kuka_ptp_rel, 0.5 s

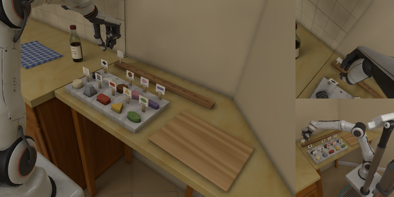R joints -29 19 86 -43 48 32, 702 296 167, 8 -2 -100, 100 2 8, 15, tips 21 48 177, 34 85 178, 9 85 178, -14 57 94, -30 56 85. Torso joints 484. Base. Camera -27 -471 604, 67 46 -58, 59 -80 4

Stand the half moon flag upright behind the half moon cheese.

PTP_REL {A1 3.33, A2 17.52, A3 -23.62, A4 3.58, A5 6.37, A6 -7.51}
GRIP(15.3)
